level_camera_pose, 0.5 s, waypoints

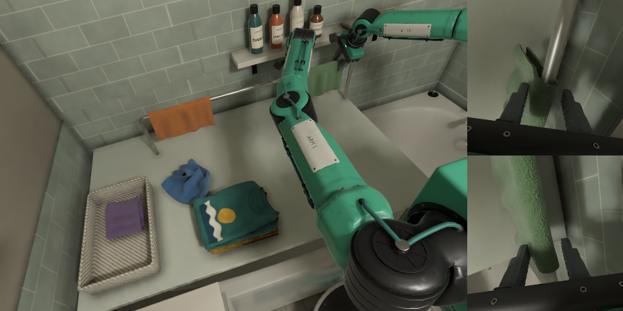R 354 620 1016, -21 90 39, -22 -43 88, 43. L 167 624 968, -3 90 43, -30 -42 86, 45. Base. Camera 820, -10 74 67, 99 13 0
R588655504479590539478457588043 L542656492497590543470458586045 B500500500

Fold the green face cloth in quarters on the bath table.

R589655504479590539478457588039 L542656492497590543470458586041
